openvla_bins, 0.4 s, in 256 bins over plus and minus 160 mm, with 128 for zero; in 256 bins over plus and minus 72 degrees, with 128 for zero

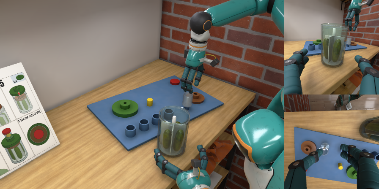R 188 -33 934, -1 85 53, -63 41 -66, 45, tips 0 -32 146, 12 30 147, -12 31 147. L 113 176 760, -22 -49 84, 98 -11 19, 122, tips 0 70 145, 12 -69 147, -12 -69 147. Base. Camera 609, 2 -85 -53

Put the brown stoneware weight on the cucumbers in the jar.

151 112 190 127 164 151 91 128 128 128 128 128 128 128 128 128 128 128 128 128 128 128 246 128 128 128 128 128 128 128 128 128 128 128 128
